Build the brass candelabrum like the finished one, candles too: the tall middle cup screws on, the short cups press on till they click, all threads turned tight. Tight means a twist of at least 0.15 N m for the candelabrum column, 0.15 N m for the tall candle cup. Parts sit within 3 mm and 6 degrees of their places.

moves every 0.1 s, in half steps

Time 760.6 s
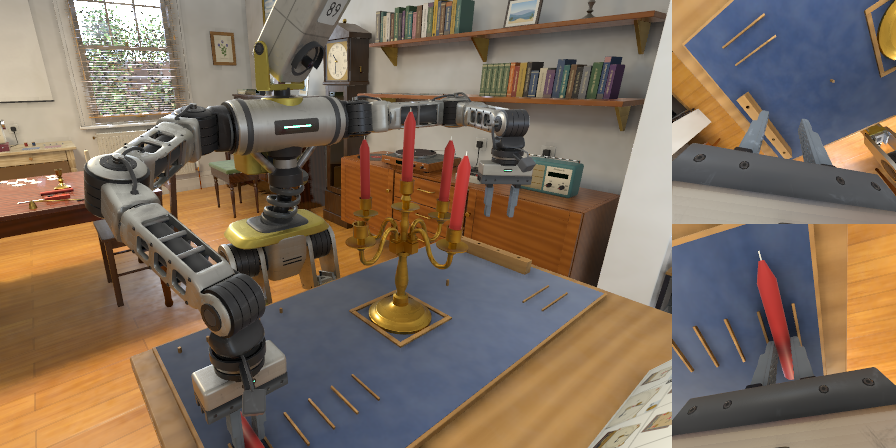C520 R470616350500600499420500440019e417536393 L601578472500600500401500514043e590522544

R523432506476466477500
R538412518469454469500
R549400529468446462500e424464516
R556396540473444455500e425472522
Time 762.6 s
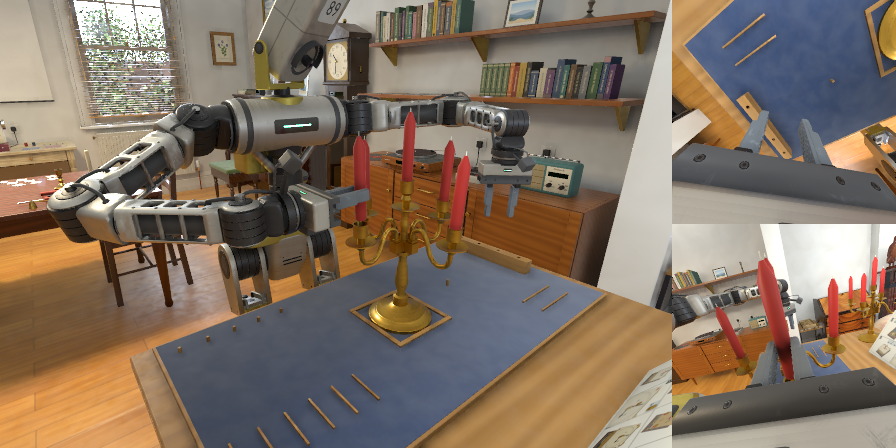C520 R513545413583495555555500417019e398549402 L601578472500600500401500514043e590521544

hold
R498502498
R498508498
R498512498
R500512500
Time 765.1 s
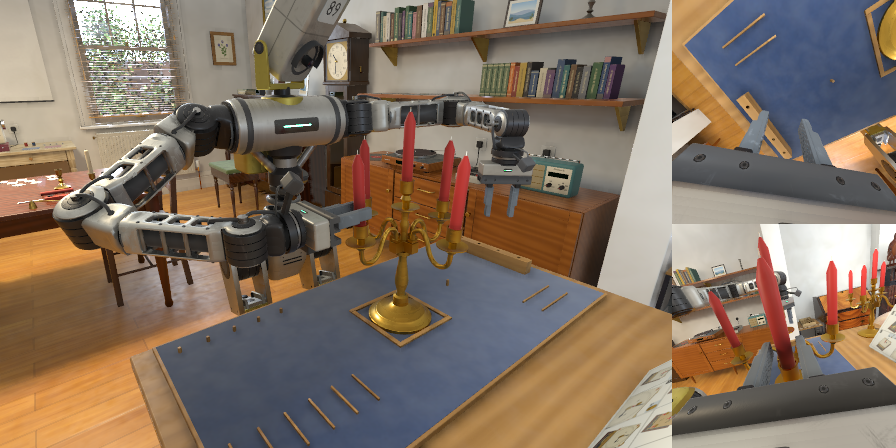C520 R513553413583495555555500417032e398553403 L601578472500600500401500514043e590521544

hold
hold
hold
hold
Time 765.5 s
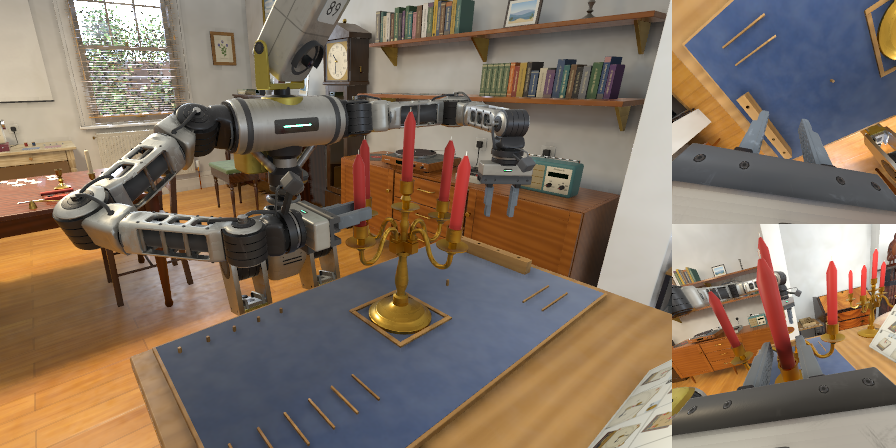C520 R513553413583495555555499417032e398553403 L601578472500600500401500514043e590521544

R479500488
R459502474
R442504460
R432504455
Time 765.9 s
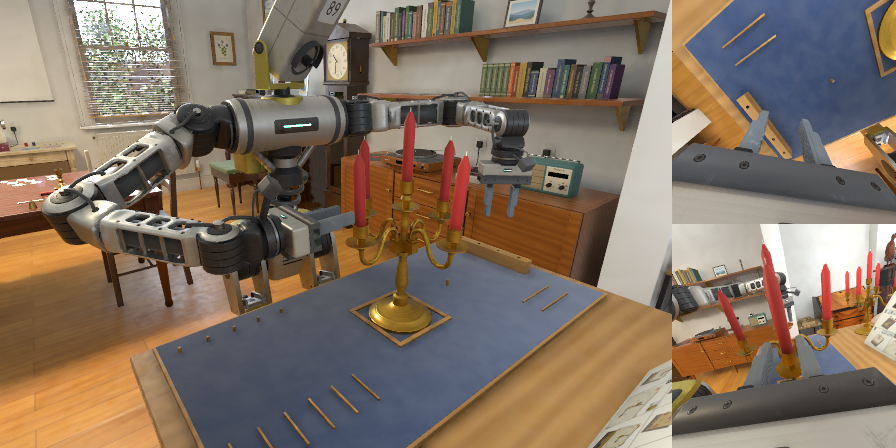C520 R504554407583496555555499417032e393551405 L601578472500600500401500514043e590521544

R428504454
R432504455e465476510
R445504464
R463502474
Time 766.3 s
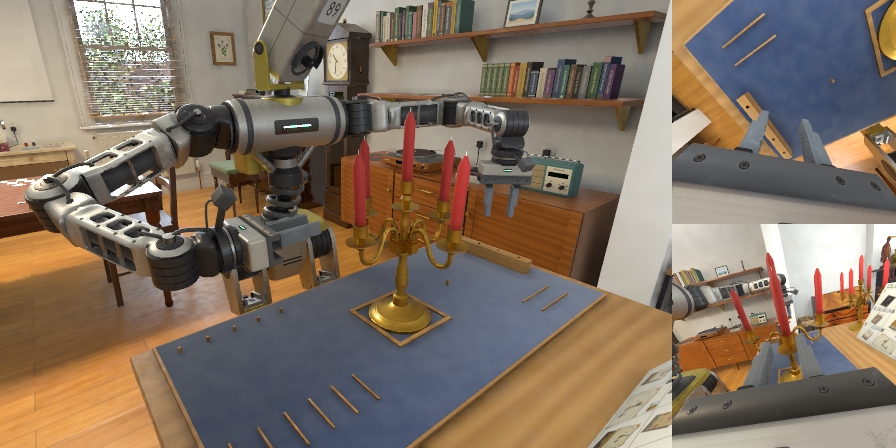C520 R491554399583496555555499416032e386547407 L601578472500600500401500514043e590522544

R481502488
hold
hold
hold
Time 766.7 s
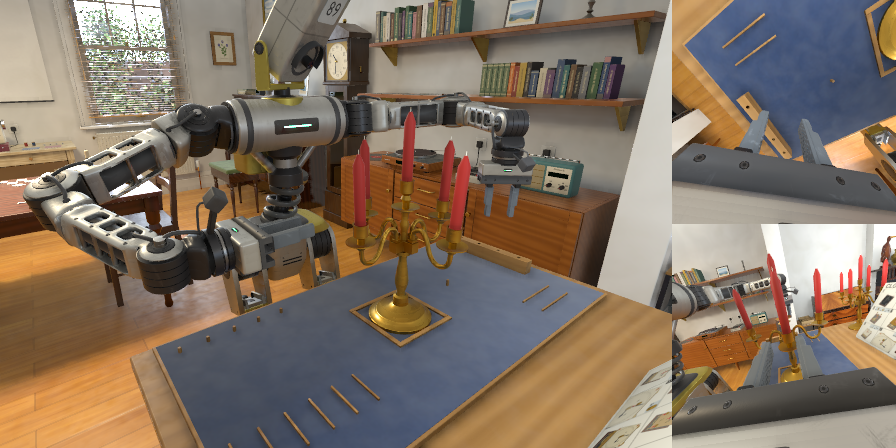C520 R489555397583495555555499417032e385546408 L601578472500600500401500514043e590521544

hold
hold
hold
hold
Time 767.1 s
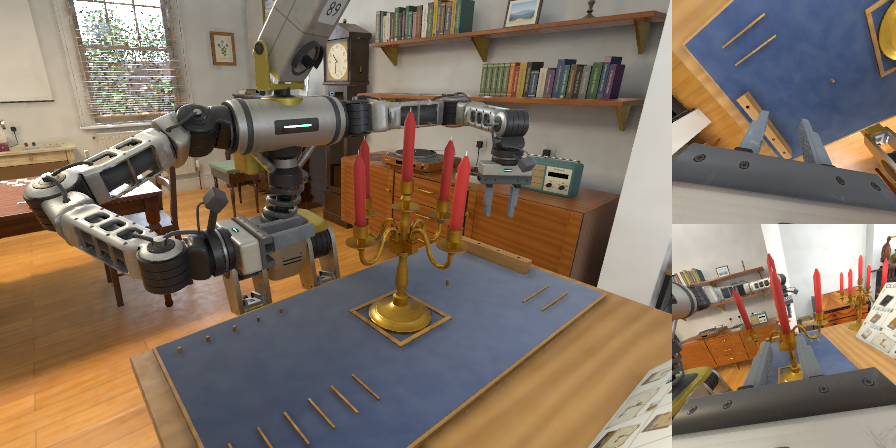C520 R489555397583495555555499417032e385546408 L601578472500600500401500514043e590521544

hold
hold
hold
hold
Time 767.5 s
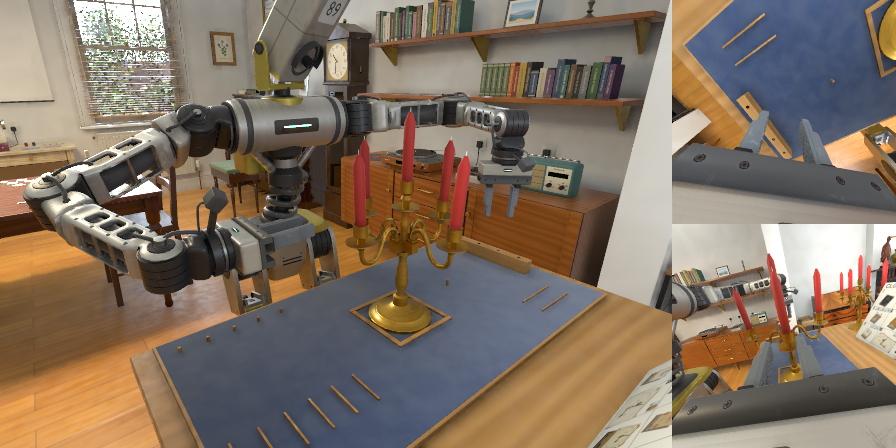C520 R489555397583495555555499417032e385546408 L601578472500600500401500514043e590521544

done
